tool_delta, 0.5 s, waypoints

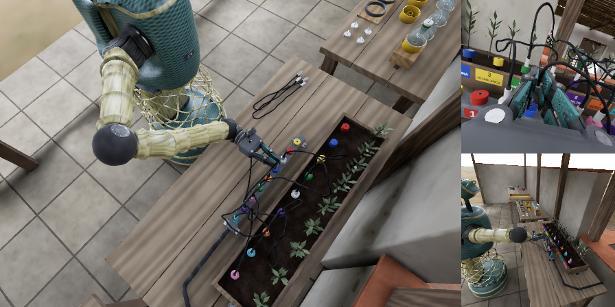R 115 991 406, 77 -1 -63, -63 0 -77, 11. Camera 1100, -5 91 41, 100 5 0

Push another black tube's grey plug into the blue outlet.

R482501500500499500489
